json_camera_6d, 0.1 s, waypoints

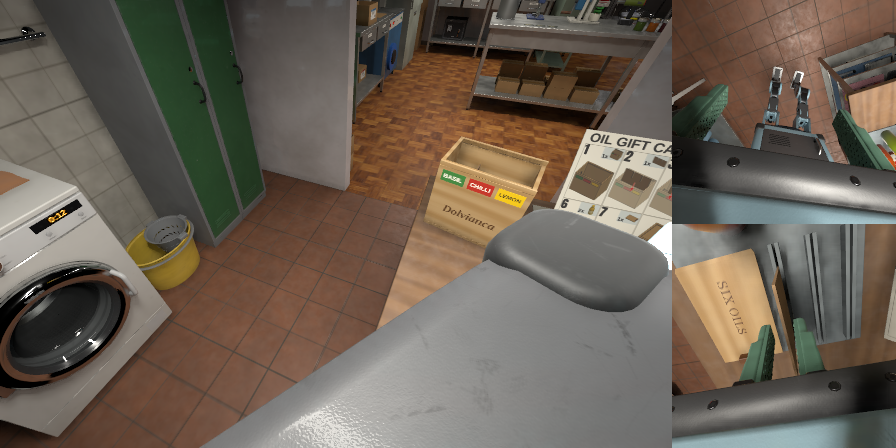R 708 149 443, 0 72 70, 36 -65 67, 22. L -314 -85 166, 0 72 69, 84 -38 39, 110. Base. Head -33 44. Camera 1437, 0 -72 -70
{"right": {"position": [0.708, 0.149, 0.443], "rotation": [-0.934, -0.250, 0.256, 0.358, -0.649, 0.672], "gripper": 0.022}, "left": {"position": [-0.314, -0.085, 0.166], "rotation": [-0.545, -0.583, 0.603, 0.839, -0.378, 0.392], "gripper": 0.110}, "base": [0.000, 0.000, 0.000], "head": [-0.575, 0.768]}

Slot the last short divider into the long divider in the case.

{"right": {"position": [0.708, 0.157, 0.451], "rotation": [-0.930, -0.253, 0.265, 0.366, -0.641, 0.674], "gripper": 0.022}, "left": {"position": [-0.314, -0.084, 0.166], "rotation": [-0.545, -0.583, 0.603, 0.838, -0.379, 0.392], "gripper": 0.110}, "base": [-0.001, 0.000, -0.001], "head": [-0.572, 0.766]}
